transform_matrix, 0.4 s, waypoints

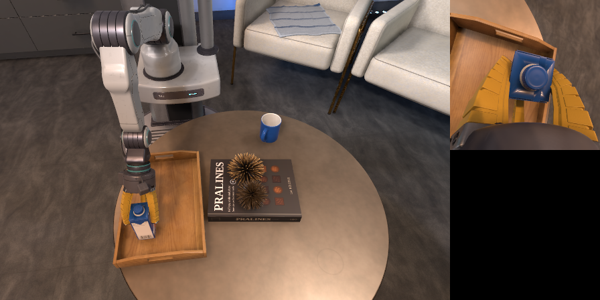R 585 -76 516, 57 -8 -82, 40 -84 36, 63. Camera 998 127 1258, -66 7 -75, 12 99 -1
matrix: 0.717 0.396 0.573 0.585 0.532 -0.842 -0.084 -0.076 0.449 0.365 -0.815 0.516; gripper: 0.063

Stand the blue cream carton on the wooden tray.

matrix: 0.718 0.397 0.572 0.585 0.533 -0.842 -0.084 -0.076 0.449 0.365 -0.816 0.512; gripper: 0.099
